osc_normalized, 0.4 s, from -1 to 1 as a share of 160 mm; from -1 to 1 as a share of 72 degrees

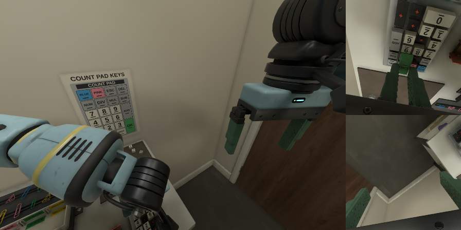R 385 -197 305, 0 0 -100, 0 100 0, 110. L 420 65 71, 33 18 -92, -46 89 1, 15. Base. Camera 225 -8 472, 87 -8 -49, -9 -100 0

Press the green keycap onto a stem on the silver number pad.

[0.000, 0.000, 0.000, 0.000, 0.000, 0.000, -1.00, -0.232, -0.251, -0.058, -0.004, -0.003, 0.001, 0.78, 0.000, 0.000, 0.000]
